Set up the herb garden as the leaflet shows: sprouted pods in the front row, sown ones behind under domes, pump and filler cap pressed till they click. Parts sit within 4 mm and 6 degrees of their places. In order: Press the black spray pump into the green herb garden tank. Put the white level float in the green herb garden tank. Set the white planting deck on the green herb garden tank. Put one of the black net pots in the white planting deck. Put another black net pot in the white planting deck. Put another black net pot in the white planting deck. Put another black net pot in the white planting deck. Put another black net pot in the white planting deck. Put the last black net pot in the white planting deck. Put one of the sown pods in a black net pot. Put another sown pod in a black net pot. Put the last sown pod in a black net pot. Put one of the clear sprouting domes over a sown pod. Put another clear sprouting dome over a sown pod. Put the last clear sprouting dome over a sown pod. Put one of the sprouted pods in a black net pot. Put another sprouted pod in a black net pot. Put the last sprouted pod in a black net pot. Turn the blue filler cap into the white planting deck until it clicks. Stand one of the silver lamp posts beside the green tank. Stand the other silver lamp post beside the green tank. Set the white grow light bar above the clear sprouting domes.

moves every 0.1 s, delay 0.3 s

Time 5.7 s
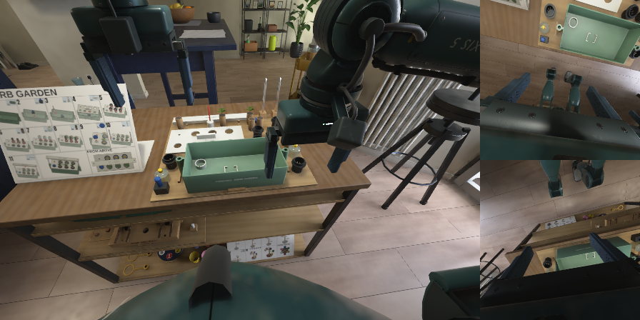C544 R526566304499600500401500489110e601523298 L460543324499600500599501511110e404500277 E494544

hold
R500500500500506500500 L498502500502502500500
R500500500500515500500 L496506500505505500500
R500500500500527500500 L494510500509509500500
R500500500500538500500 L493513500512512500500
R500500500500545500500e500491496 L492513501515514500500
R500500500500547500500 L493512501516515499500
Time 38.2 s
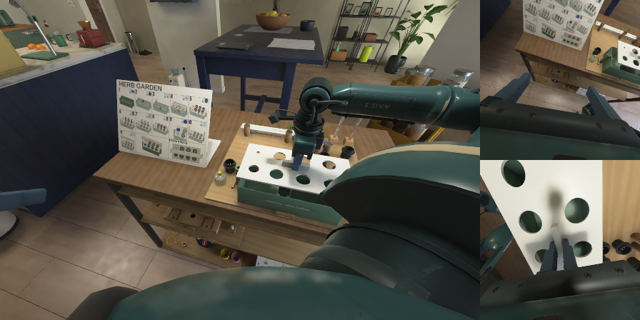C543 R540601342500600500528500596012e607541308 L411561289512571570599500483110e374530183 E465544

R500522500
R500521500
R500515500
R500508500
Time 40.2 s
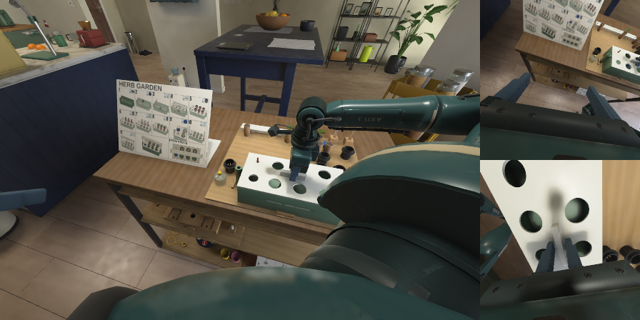C543 R540610343499600500528500596022e606542308 L411561289512571569599500483110e374530182 E465544

R543500539500526500500
R546517542500530499532
R548525544500533499500
R548526543500533499500
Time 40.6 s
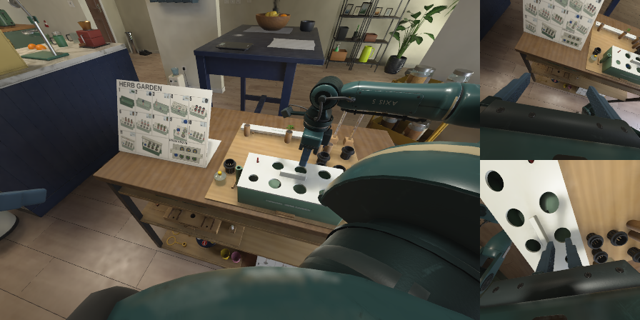C543 R552604354499600500550500587022e609538304 L411561289512571570599500483110e374530183 E465544

R548526543500531499500
R543523538501525499500
R532518529501517499500
R519511517501509499500
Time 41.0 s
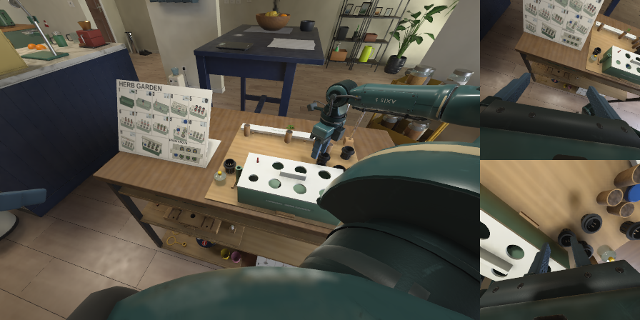C543 R572614371500600499583501555049e607540307 L411561289512571570599500483110e374530183 E465544

R509506509
R504503504
hold
hold
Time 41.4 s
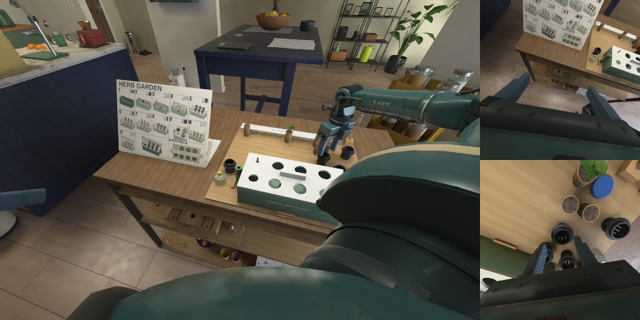C543 R582619380500600500592500540054e605544311 L411561289512571570599500483110e375530183 E465544

R500500500
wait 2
R500503501500500501500
R500506501
R499510500
R499512500500500501500
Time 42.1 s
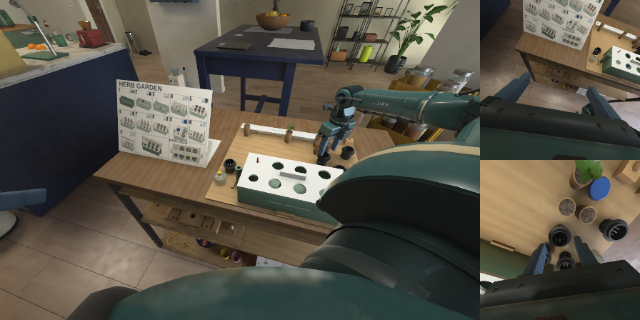C543 R582619380500600500591500541054e605544311 L411561289512571570599500483110e375530183 E465544

R500511500
R501509500500500500478
hold
hold
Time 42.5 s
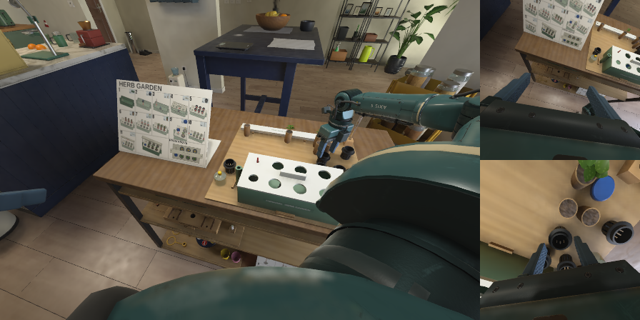C543 R582624381499600500591501541054e604545312 L411561289512571570599500483110e375530183 E465544

hold
R499500500
hold
R500499500
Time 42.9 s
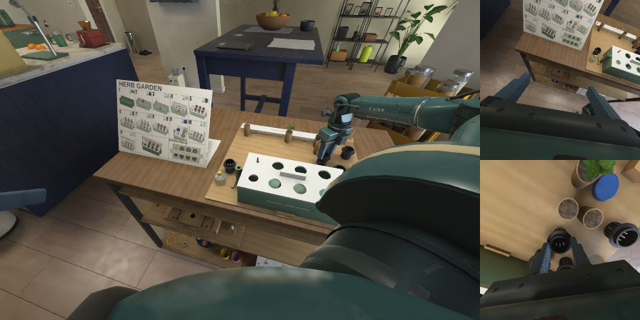C543 R582625380499600500591501541037e604546312 L411561289512571570599500483110e374530183 E465544

R500491500
R498480499
R491466496
R482457491
R469458484
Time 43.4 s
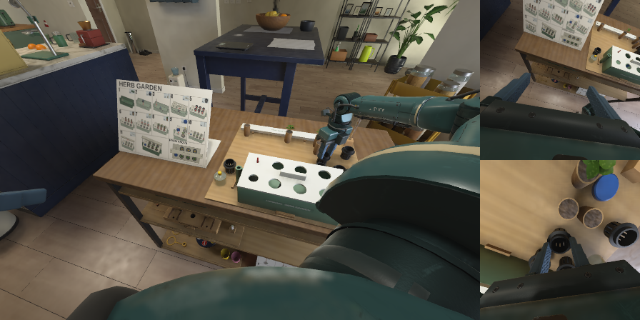C543 R582623380499600500591501541037e605545311 L411561289512571569599500483110e374530182 E465544

R458468478
R450479475
R447486475
R445489474499500500500
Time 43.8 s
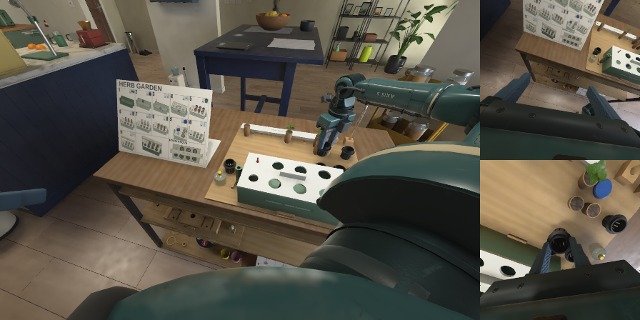C543 R573607376499600501591500541037e607541308 L411561289512571570599500483110e374530183 E465544

R445490474
R447492474
R450495476500500500500
R463499482e486512516
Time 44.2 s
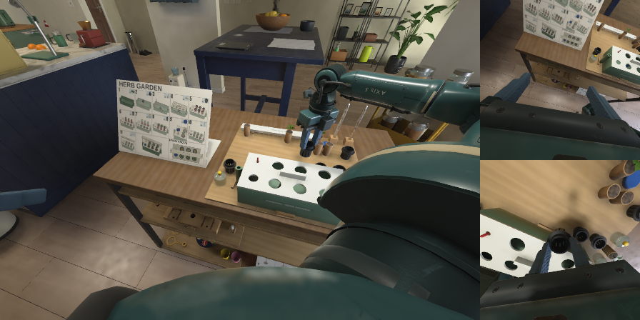C543 R551600365499600500591500541037e604544312 L411561289512571569599500483110e374530183 E465544

R478503490e491505510
R490503495
R495502497
R498501499
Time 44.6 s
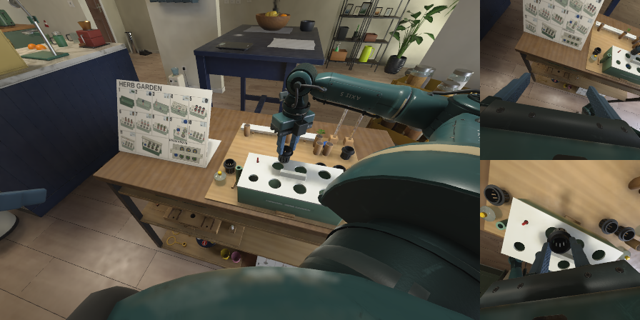C543 R534599357500600500591500541037e599549318 L411562289512571569599500483110e375530183 E465544

hold
hold
hold
hold
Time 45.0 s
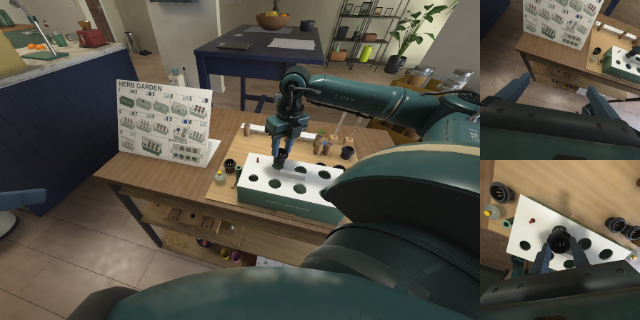C543 R531599355500600500591500541037e597550319 L411561289512571570599500483110e375530183 E465544

R500506500
R500514500
R500521500500499500500
R499524500
R499522500
R500517500
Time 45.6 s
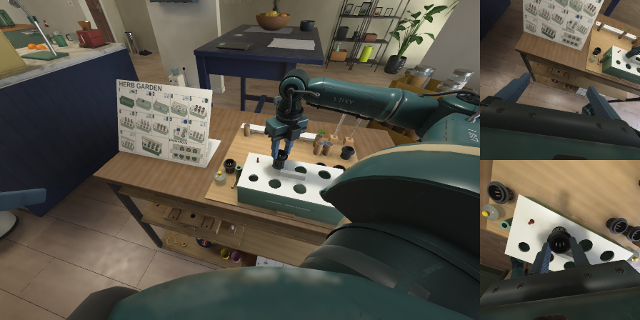C543 R531603355500600500591500541037e597550319 L411561289512571570599500483110e375530183 E465544

R500509500
R500503500
hold
hold
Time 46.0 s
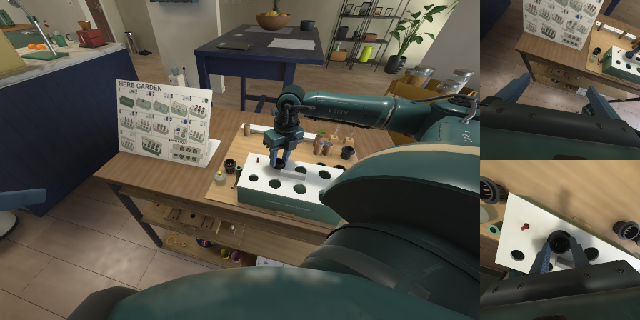C543 R531612355500600500591500541037e597552319 L411561289512571570599500483110e375530183 E465544

R500500500500500500511
hold
hold
hold
R501496500
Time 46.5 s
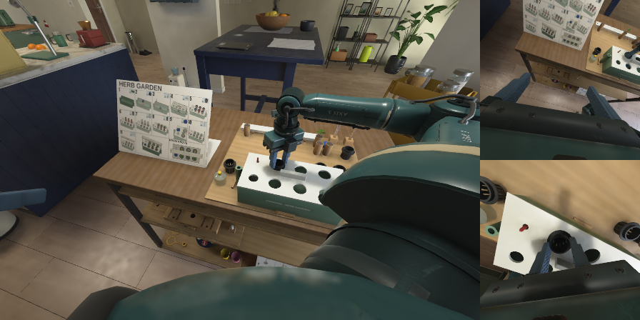C543 R531612355499600500591500541040e597552319 L411561289512571570599500483110e375530183 E465544

R502487500
R513481501
R532480503
R550487505500500500506
